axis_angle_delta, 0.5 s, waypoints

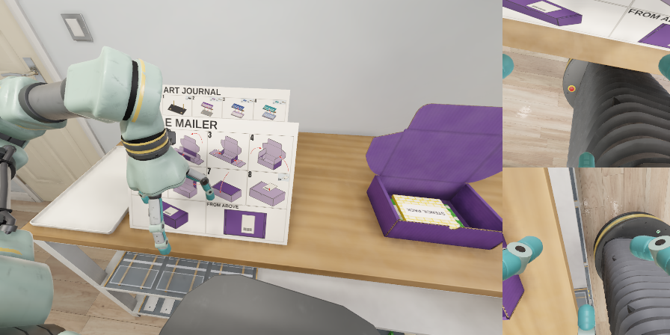R 339 -389 150, 0 0 -100, -88 47 0, 85, tips 0 -51 147, 44 25 147, -44 26 146. L 302 238 155, 0 0 -100, 77 -64 0, 136, tips 0 76 147, 66 -38 147, -66 -38 147. Base. Head 16 40. Camera 106 23 478, 73 21 -64, 28 -96 0

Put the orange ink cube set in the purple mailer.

right position: 0.0 0.1 0.0; gripper: 8.6; thumb: 0.0 0.0 0.0; index: 0.0 0.1 0.0; middle: 0.0 0.0 0.0
left position: 0.0 0.1 0.0; rotation: -0.89 -0.28 0.37 0.2; gripper: 13.5; thumb: 0.0 0.0 0.0; index: 0.0 0.0 0.0; middle: 0.1 0.1 0.0
base: -2.2 14.8 0.0
head: -0.1 0.0
